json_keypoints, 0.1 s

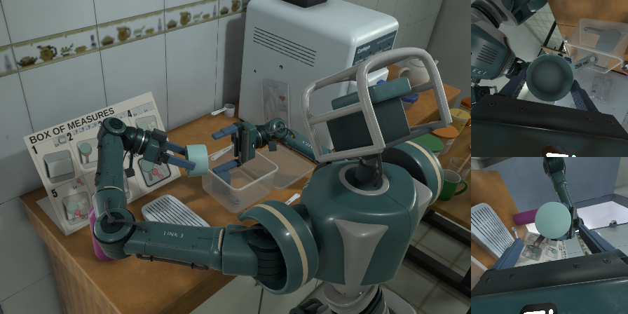R 447 71 234, 2 100 -6, 1 6 100, 110. L 453 163 249, -46 -79 -41, 89 -39 -24, 84. Base. Camera -353 658 956, 62 -51 -59, -59 -80 6
{"right": {"points": [445.1, -49.2, 240.7, 446.8, 67.0, 169.1, 448.1, 74.2, 298.9]}, "left": {"points": [508.2, 258.0, 297.7, 499.0, 143.0, 236.1, 407.0, 183.7, 261.3]}, "base": [0.0, 0.0, 0.000]}

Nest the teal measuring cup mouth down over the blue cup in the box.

{"right": {"points": [444.8, -47.7, 239.4, 445.8, 71.4, 172.7, 445.5, 73.3, 302.7]}, "left": {"points": [508.2, 258.0, 297.7, 496.5, 144.0, 236.9, 409.4, 182.6, 260.8]}, "base": [0.0, -0.1, 0.000]}
